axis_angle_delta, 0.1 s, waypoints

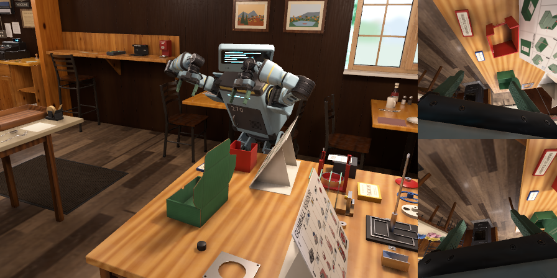R 465 -196 333, 52 1 -86, -21 97 -12, 100. L 466 189 339, 50 0 -86, 23 96 14, 100. Base. Camera 1928 1183 759, -73 -59 -34, -64 77 1

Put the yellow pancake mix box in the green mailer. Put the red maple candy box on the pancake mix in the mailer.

right position: 0.0 0.0 0.0
left position: 0.0 0.0 0.0; rotation: -0.44 0.89 0.14 0.1; gripper: 10.1
base: 0.4 1.7 1.8
